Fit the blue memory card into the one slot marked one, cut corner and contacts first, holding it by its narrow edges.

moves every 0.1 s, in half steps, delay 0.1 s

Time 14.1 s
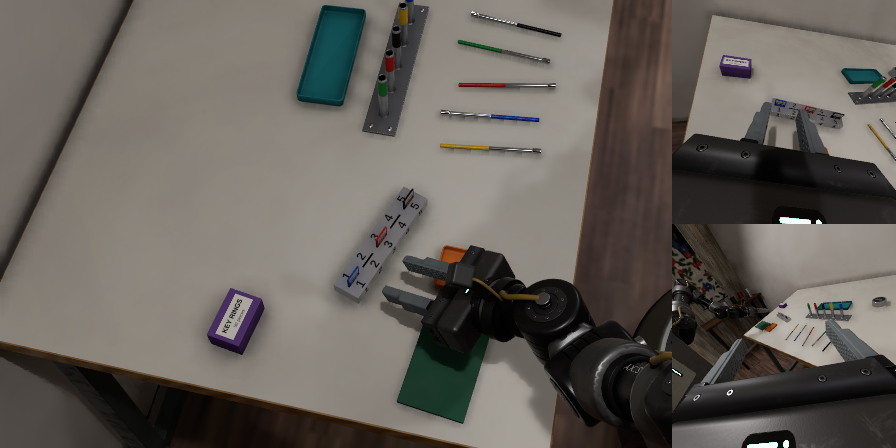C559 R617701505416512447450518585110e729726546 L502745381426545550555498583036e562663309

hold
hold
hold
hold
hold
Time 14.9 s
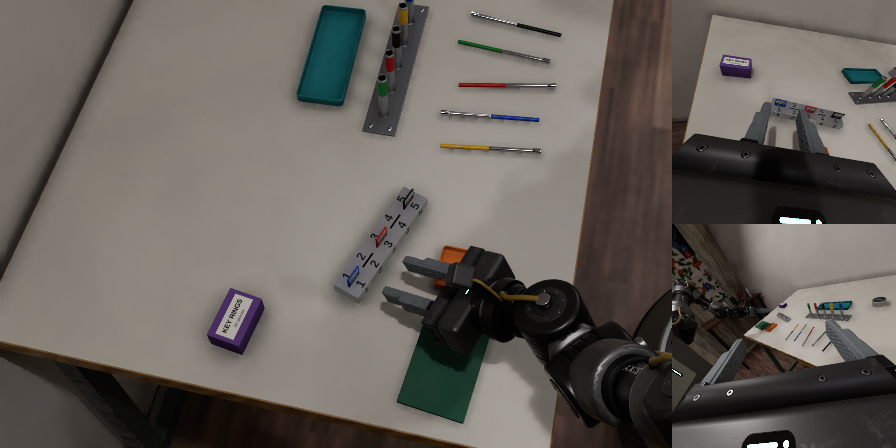C559 R617701505416512447450518585110e729726546 L502745381426545550555498583036e562663309

done
